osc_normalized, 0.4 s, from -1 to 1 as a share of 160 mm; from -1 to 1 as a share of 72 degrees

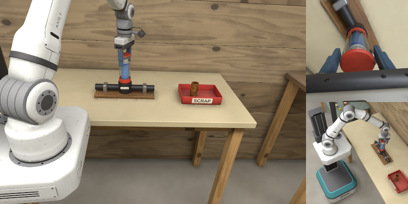R 306 487 176, -1 0 -100, -47 -88 0, 67. Base. Camera 302 -510 552, 13 85 -52, 99 -12 5

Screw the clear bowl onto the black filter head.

[0.001, 0.000, 0.002, 0.005, -0.005, 0.651, 0.51, 0.000, 0.000, 0.000]
